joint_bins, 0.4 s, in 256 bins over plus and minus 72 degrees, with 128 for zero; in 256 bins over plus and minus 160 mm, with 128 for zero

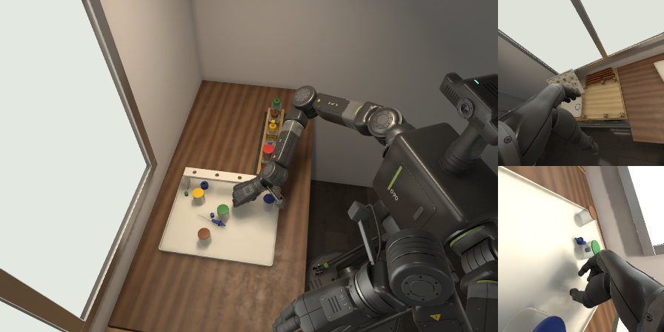R joints 50 62 -80 111 19 -61 53, 450 -328 35, 5 -33 -94, 99 16 0, 17, tips 15 24 124, 16 69 126, 6 43 74, -10 40 66, -21 39 59. L joints 109 39 -54 87 73 -113 40, 480 235 559, 0 0 -100, -100 0 0, 96, tips 15 12 123, 21 -106 124, 4 -106 125, -13 -107 122, -28 -104 102. Torso joints 352. Base. Camera 618 339 1154, -17 -59 -79, -96 28 0

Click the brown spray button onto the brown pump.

127 128 128 127 127 129 128 44 128 128 128 128 128 128 128 128 128 128 128 128 128 128 128 128 128 128 128 128 128 128 255 128 128 128 128 128 128 128 128 128 128 128 128 128 128 128 128 128 128 128
